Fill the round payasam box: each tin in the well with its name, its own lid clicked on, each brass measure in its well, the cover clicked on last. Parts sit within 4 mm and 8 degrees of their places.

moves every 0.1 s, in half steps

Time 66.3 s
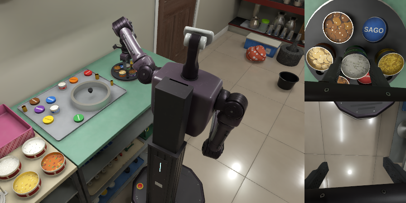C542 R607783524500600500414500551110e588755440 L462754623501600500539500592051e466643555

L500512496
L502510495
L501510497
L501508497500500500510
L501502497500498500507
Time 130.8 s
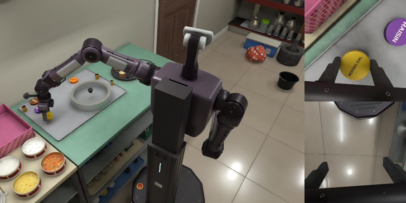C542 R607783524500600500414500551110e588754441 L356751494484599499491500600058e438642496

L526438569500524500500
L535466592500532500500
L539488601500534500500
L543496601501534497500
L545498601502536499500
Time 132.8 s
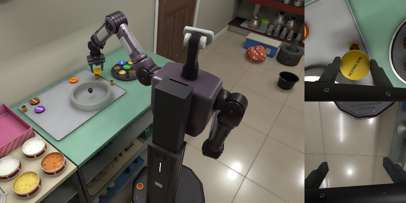C542 R607783524500600500414500551110e588754440 L413742594493599514591500541058e462627536

L578496575502534499500
L580496574502534499500e528512541
L581498572502534499500
L583498571500536500500
L584496568500536500500e515518533
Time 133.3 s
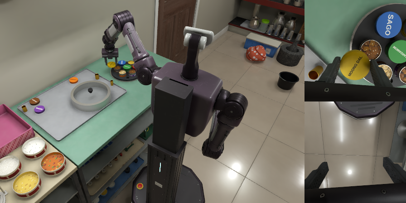C542 R607783524500600500414500551110e588755440 L438742618499599515600500505058e470630546

L587496565502534499500e504522526
L588498563502534499500e511524530
L587500561500536500500e519528538
L586506557500534500500
L577514550502530499500
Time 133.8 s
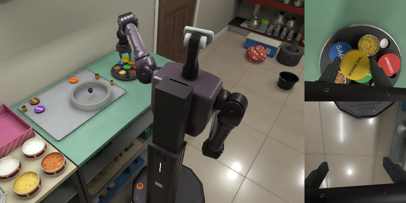C542 R607783524500600500414500551110e588754440 L462743636504599514596500471058e474636555

L553524533502520499500
L527526515502510499500
L510516503502504499500
hold
L501498497
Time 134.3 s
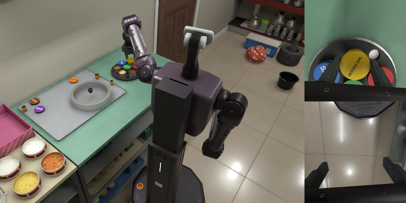C542 R607783524500600500414500551110e588754440 L469749641506599515592500462058e477641560

L501498497500500500500
hold
L501502497
L501508497
L499514498
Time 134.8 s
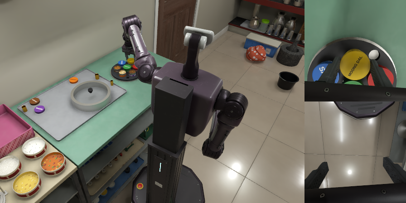C542 R607783524500600500414500551110e588754440 L470749641506599514592500461058e477642561

L499516498
hold
hold
L500498496
hold
L501498497
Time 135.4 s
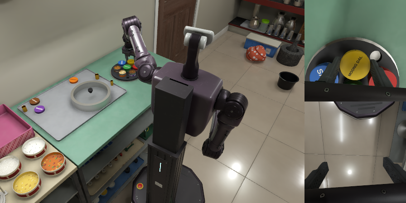C542 R607783524500600500414500551110e588754440 L469752641506599515592500461058e477643561

hold
L501496497
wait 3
L501506497
L501516497
L501524497
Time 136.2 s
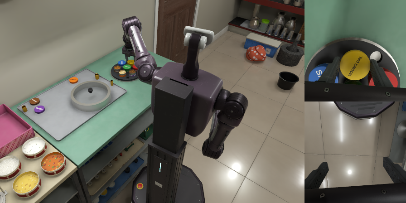C542 R607783524500600500414500551110e588754440 L470754641506599515592500462058e477644562

L502530499
L501532497
L500528500
L499516498
L499506496498500501510
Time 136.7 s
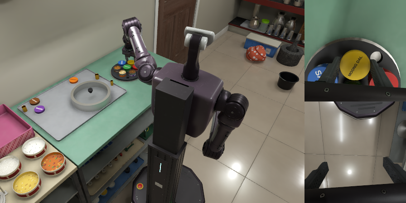C542 R608784523500600500414500551110e588754441 L470754641506599515592500462058e477645562

L500502496498500501505
L501502497
hold
hold
hold
